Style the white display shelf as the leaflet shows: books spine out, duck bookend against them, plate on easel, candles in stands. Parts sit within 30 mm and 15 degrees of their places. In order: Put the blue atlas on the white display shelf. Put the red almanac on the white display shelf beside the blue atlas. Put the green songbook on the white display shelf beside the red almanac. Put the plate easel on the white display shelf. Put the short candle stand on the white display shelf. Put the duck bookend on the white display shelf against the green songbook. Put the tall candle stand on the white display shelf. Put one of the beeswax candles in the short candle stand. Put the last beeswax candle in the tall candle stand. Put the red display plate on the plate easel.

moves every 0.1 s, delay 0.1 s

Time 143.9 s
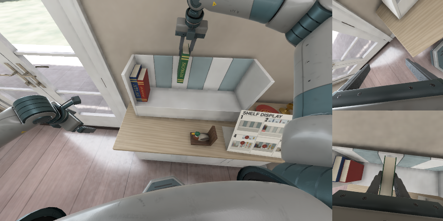C553 R524577406497593538599507490038e601521337 L390625329482590540575539447128e338582250

R444543502500499502500e454520521
R445543503
R446544502
R446545502501500501500
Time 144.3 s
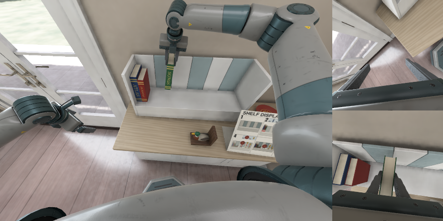C553 R505592408496593538599508490038e587527344 L391625329482590540575539447128e338582250

R447546502
R448544502
R454540502
R461534501
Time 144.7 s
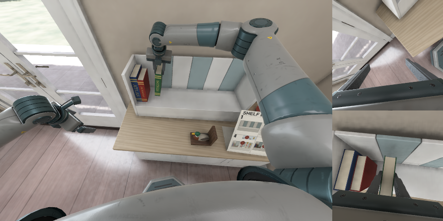C553 R488608409495592538599509490038e571536349 L391625329482590540575539447128e338582250

R472525501
R480518500
R489509500
R495503499500500501500
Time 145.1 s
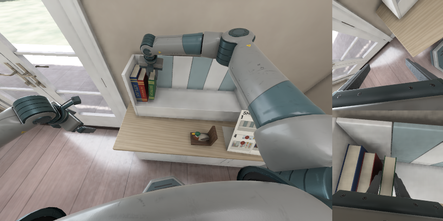C553 R478617410495592538599509490038e560543351 L391625329482590540575539447128e339582250

hold
hold
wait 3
R503497499
R504497499
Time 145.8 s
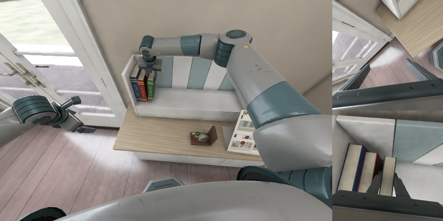C553 R477618410495592538599510490038e558544351 L391625329482590540575539447128e338582250

hold
R503497498
hold
hold
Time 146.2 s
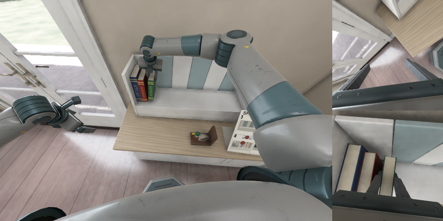C553 R477618410495592538599510490038e559544351 L391625329482590540575539447128e338582250

R502495497
R502493496501501500500
R503492496503501501500
R502491497506501501500
R503491498509501501500
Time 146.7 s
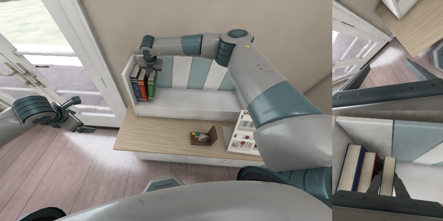C553 R477617410495592539599510490038e559543351 L391625329482590540575539447128e338582250

R502491498510501500500e504494499
R503491498509500500500e501495500
R502492498507500500500e500496500
Re500498500
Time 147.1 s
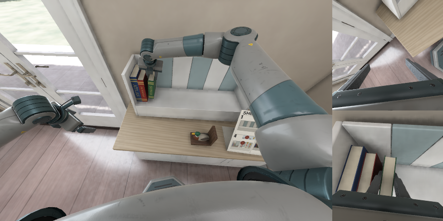C553 R478615409495587548599511490038e561541350 L391625329482590540575539447128e338582250

hold
hold
hold
R501499498499500501500
R500501498496500501500
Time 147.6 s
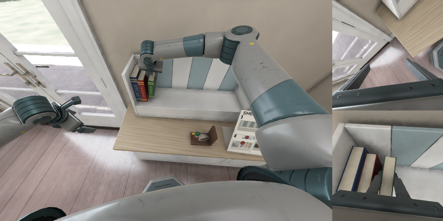C553 R478615409495586551599511490038e562541350 L391625329482590540575539447128e338582250

R500505499492499501500
R498508500490498500500
R496512500491498500500
R494514500494499500500
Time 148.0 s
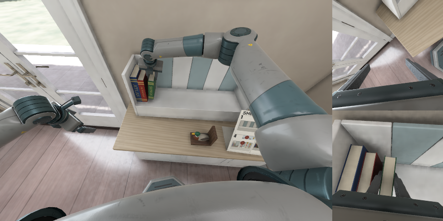C553 R478617409495590544599511490038e561542351 L391625329482590540575539447128e338582250

R495513500
R496510499
R499505498
R501502499500500501510
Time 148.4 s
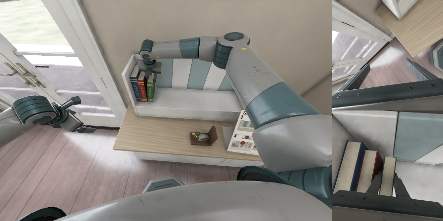C553 R476622410494592539599510491038e558546351 L391625329482590540575539447128e339582250

R502500498500500501508
hold
hold
hold
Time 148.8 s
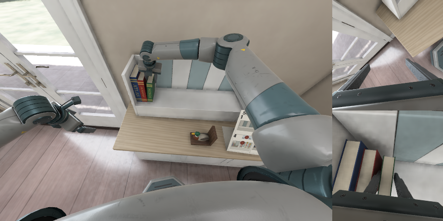C553 R475623410494592539599511491046e558547351 L391625329482590540575539447128e338582250

R501496497
R502489494
R503477489
R505465484
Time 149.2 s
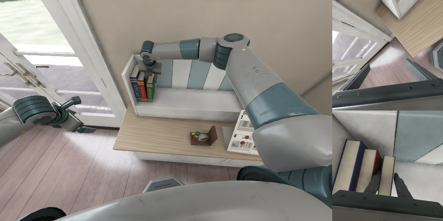C553 R476622410494592539599511491046e558546351 L391625329482590540575539447128e338582250

R508457480e510473498
R513458477499499499500
R522468473499498499500
R532482468499495498503
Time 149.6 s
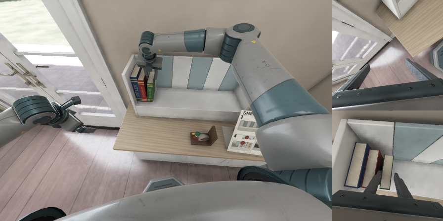C553 R477610404494592539599511491046e562538350 L391625329482590540575539447128e339582250

R543499464498491497503
R551510463497486496507
R557516463496481495500
R560516464496476495511e563506485
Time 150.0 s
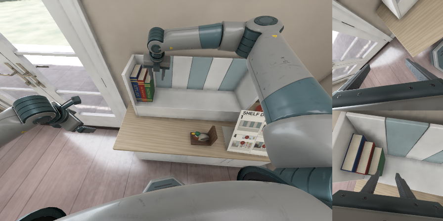C553 R488607394493592538600508499056e576535348 L391625329482590540575539447128e339582250

R562512466496473495500e567504480
R565508468496472495510e568502475
R567502471496471495500
R568499473496471495511
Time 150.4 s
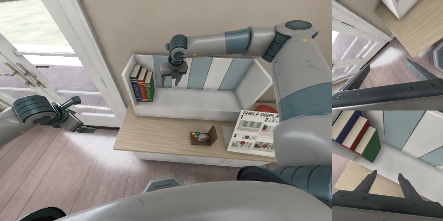C553 R507611383488594532596503526077e597536342 L391625329482590540575539447128e338582250

R567497473497470495500
R566497472497470496511
R566497470497470496500e560505456
R565498469497471497505e558504452
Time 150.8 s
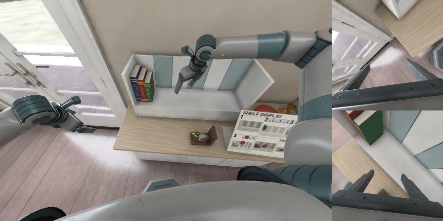C553 R528611374484596524582500557099e619537330 L390625329482590540575539447128e338582250

R565499467498471498500
R564499467499470498500
R563499466499470499500
R563500466499470499500
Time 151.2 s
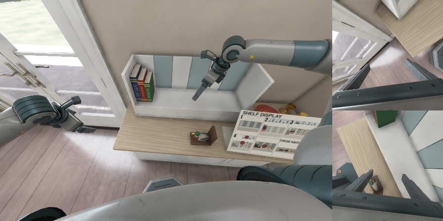C553 R549610363480597516560499580104e638539312 L390625329482590540575539447128e338582250

R563500466499472500500
R562501466500473500500
R561500466500477501500
R559500466500481501500
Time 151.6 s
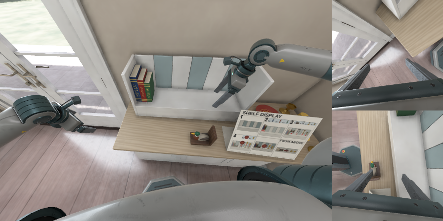C553 R569610352476597508531499595104e651544292 L390625330482590540575539447128e338582250

R554500469500487500500
R547501473500491500500
R536501480
R525500486
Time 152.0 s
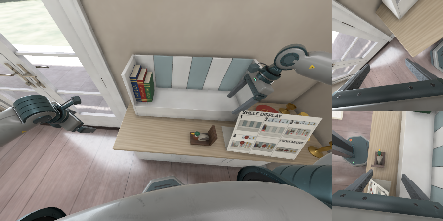C553 R587611342473596505513499599104e659549273 L390625330482590540575539447128e338583251

R514499492
R506499496499500499500
hold
hold
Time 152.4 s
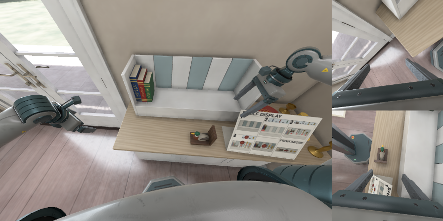C553 R593611339473596504511499599104e660550267 L390625330482590540575539447128e338583251

hold
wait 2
R498499499
hold
hold
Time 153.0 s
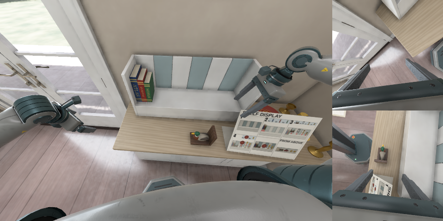C553 R594611339474596503511500599104e660550267 L390625330482590540575539447128e338583251

hold
hold
B499497500
B497489500
B494478500
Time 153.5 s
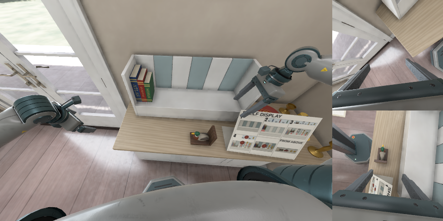C553 R593611339474597503511500599104e661550267 L390625330482590540575539447128e338583251

B491466499
B489456499
B487447499
R502501499 B485441499
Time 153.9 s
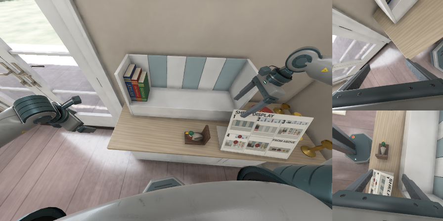C553 R594611339474597503511500599104e662550267 L391625330483590540575538447128e339583251

B483436499
B483435499
B483435499
B484438499
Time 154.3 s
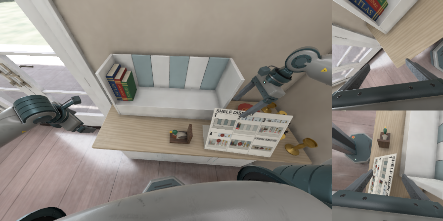C553 R593611339474597503511500599104e660550267 L390625330482590540575539447128e338583250

B485443499
B487451499
B490460500
B493470500
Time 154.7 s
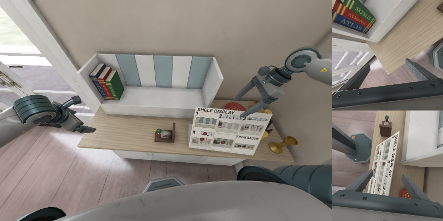C553 R593612339474596503511500599104e659550268 L390625330482590540575539447128e336583251

B495482500
hold
hold
hold
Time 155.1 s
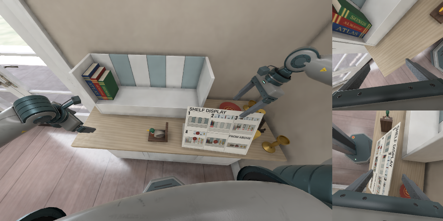C553 R592611339474596503511500599104e659550268 L389625330482590540575539447128e336582250

hold
hold
hold
hold
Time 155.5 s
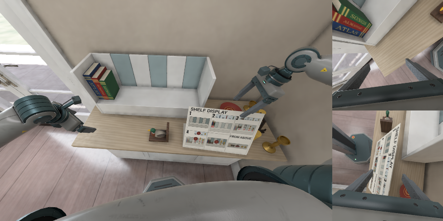C553 R593611339474597503511500599104e661550267 L390625330482590540575539447128e338583251

hold
hold
R504499499
R511499498
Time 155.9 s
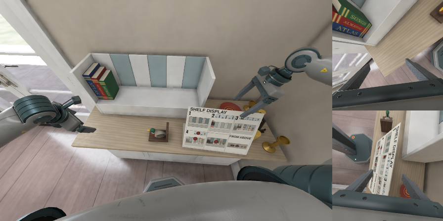C553 R593611339474596503511500599104e660550267 L390625330482590540575539447128e338583251

R524499497
R536499496
R550499495
R560500495
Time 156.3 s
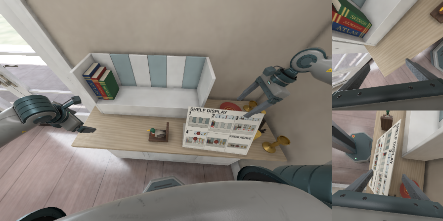C553 R599611338474596503511500599104e661550263 L390625330482590540575539447128e338583251

R565503496
R567507498
R566515502e500506486
R563523506
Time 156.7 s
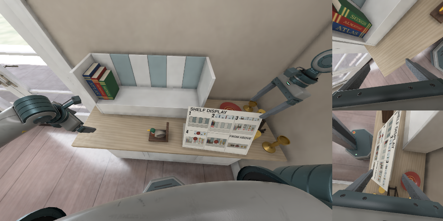C553 R619612337473596503511500599104e662552254 L390625330482590540575539447128e338583251

R560531511
R557536514
R553540516
R550543518
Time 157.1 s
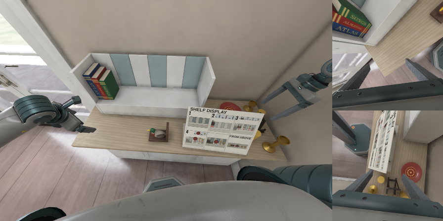C553 R639621340473596503511500599104e662553253 L390625330482590540575539447128e338583251

R547545519
R545546520
R540543519501500498500
R533538517
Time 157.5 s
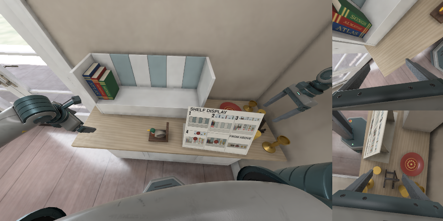C553 R655635345473596503511501599104e661552261 L390625330482590540575539447128e338583251

R524528513
R516519509
R508510505
hold
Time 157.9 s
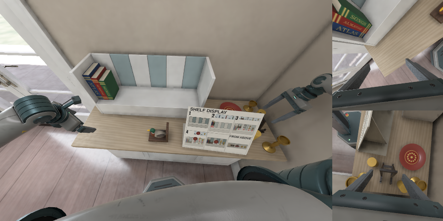C553 R665646350473596503511500599104e659553270 L390625330482590540575539447128e337583250

R500501500500500499500
hold
hold
hold
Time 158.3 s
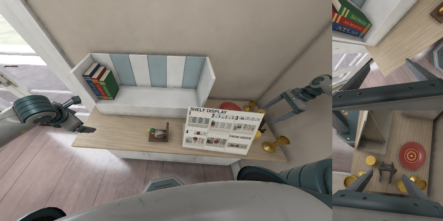C553 R666648351474597503511500599104e659553272 L390625330482590540575539447128e338583251

hold
hold
R499498499
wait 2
R498502499
R496508498
R494518498
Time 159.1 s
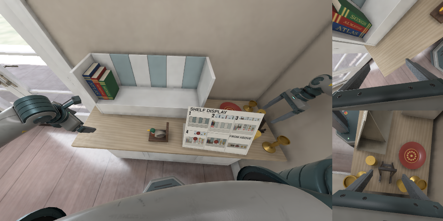C553 R665648351474597503511500599104e659553272 L390625330482590540575539447128e338583251

R492526499
R491531499
R491531499
R492525499
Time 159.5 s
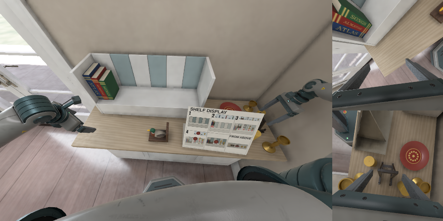C553 R663655351474597503511500599104e658554275 L390625330482590540575539447128e338583251

R494518499
hold
hold
hold
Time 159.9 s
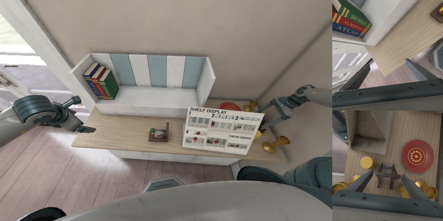C553 R661663351474597503511500599104e657556277 L390625330482590540575539447128e338583250

R499499499500500500460
R499499499500500500460
R499499499500500500460
R499499499500500500490
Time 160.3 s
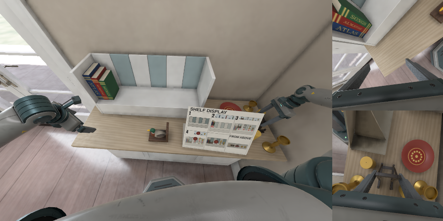C553 R661663351474597503511500599074e657556277 L390625330482590540575539447128e338583251

R499498499500500500490
R499493499500500500490
R499485499
R499471500
R497458500
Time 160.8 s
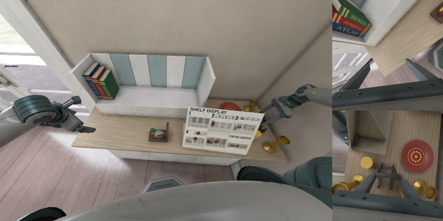C553 R661661351474597503511500599074e657556277 L390625330482590540575539447128e337583250

R491446503
R483438506500501500500
R475434510500502500500
R470433512500503500500
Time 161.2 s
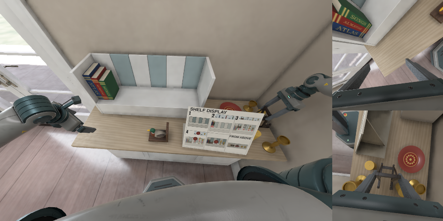C553 R658644352475597503512500599074e659553271 L390625330482590540575539447128e337583251

R467434514500505501500
R466435515500506501500
R465436516500508501500
R464436516500509500500
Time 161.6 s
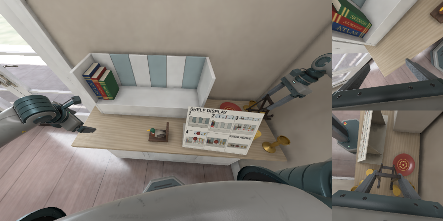C553 R648623358474597504517500598074e660551269 L390625330482590540575539447128e338583251

R463436516500510500500
R463437516500511500500e494487518 Le500501500
R462437517500512500500
R461437518500514500500
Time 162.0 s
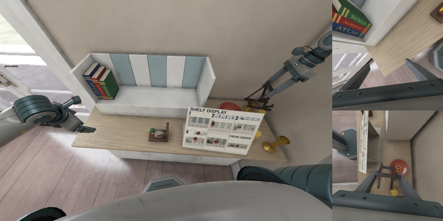C553 R637604363475597507528500596074e659548273 L390625330482590540575539447128e338583251

R459435519501515500500
R459438518500515500500
R458440518500514501500
R456442518500514501500
